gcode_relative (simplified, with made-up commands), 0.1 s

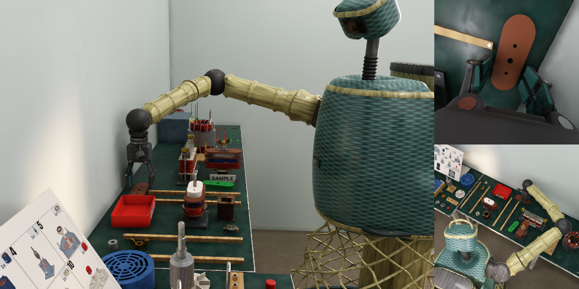R 804 -150 28, 0 0 -100, 99 -16 0, 66. Base. Camera 676 1158 534, -11 -96 -27, -99 11 2

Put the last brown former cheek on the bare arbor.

G91 G1 X0.2 Y-0.1 Z-3.5
